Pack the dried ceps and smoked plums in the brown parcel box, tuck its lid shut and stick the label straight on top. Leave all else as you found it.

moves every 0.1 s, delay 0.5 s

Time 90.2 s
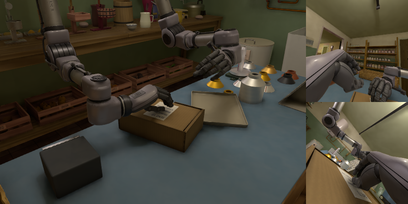C528 R509595425571564529552424539005t515540622i522559625m505559625r488560621l469561609e417564461 L537566430420542457491563577025t515474624i522433625m505433625r487433621l468432609e527560534

Rt499489503
R500503500t499487503
Rt498485503
Rt498484503
R500502501t498483503
R501495502t498482503
R502488505t498482503
R505489513t499485502
R509495521t500492501
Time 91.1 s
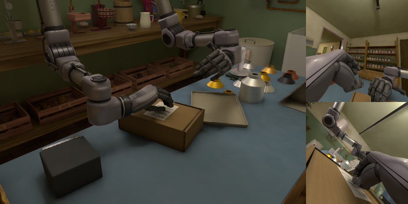C528 R509595425571564529552424539004t515540623i522559625m505559625r488560621l469561609e418564461 L537566430420542457491563577025t515474624i522433625m505433625r487433621l468432609e526560534

R510502523t501500500
R508508519t501504500
R505513511t501506500
R502515504t502504500
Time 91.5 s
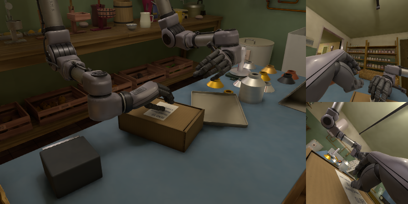C528 R510592426571565529553425540019t513526626i522559625m505559625r488560621l469561609e418564462 L537566430420542457491563577025t515474624i522433625m505433625r487433621l468432609e526560534

R500511501500500500500t502500500
hold
Rt501492502
Rt501490503
